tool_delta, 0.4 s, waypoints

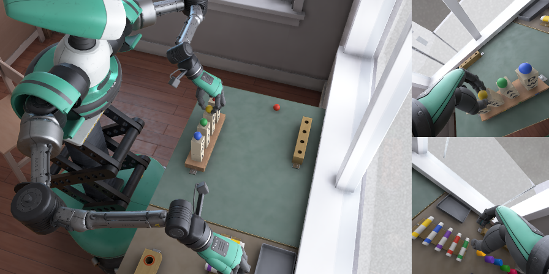R 56 965 389, 0 100 0, 95 0 -30, 41, tips 16 19 124, 24 75 125, 6 75 125, -10 41 66, -21 39 59. L 22 1012 946, 0 100 0, -95 0 31, 19, tips 15 -27 124, 24 -60 126, 6 -61 125, -10 -40 65, -21 -39 59. Base. Camera 1157, 1 78 63, 100 -1 0

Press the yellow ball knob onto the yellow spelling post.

R500500500500499500501t500501500i500500500r500500500l500500500 L500500497500500499485t501491498i499506498m500503498r500500495l501500497 B500499500
